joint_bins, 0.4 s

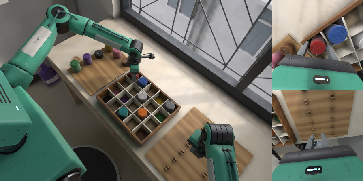R joints 103 71 -95 114 97 -94 43, 503 -382 189, 0 0 -100, 1 -100 0, 25. L joints 102 27 -116 87 102 -70 10, 649 138 69, 0 0 -100, -71 -70 0, 64. Torso joints 566. Base. Camera 191 -337 935, 38 38 -85, 73 -68 2

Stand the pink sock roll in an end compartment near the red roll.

128 128 128 128 128 128 128 57 134 130 132 130 132 120 127 149 128 128 128 128
